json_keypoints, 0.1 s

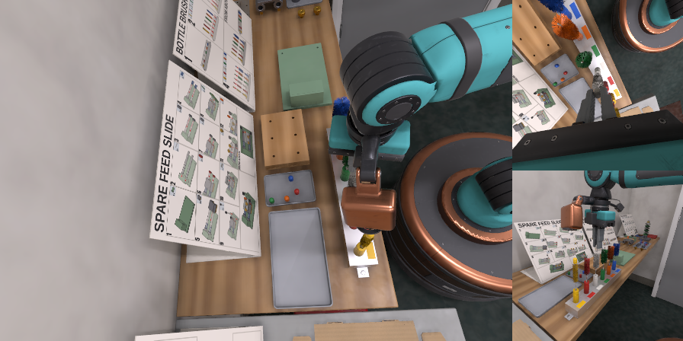R 543 -61 221, 0 0 -100, -87 50 0, 12. Camera 709 144 731, 3 -46 -89, -94 29 -18
{"arm": {"points": [543.4, -60.4, 340.6, 557.0, -68.6, 220.6, 529.4, -52.7, 220.6]}}

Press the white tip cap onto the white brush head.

{"arm": {"points": [543.0, -60.1, 333.5, 551.5, -65.3, 213.5, 534.2, -55.4, 213.5]}}
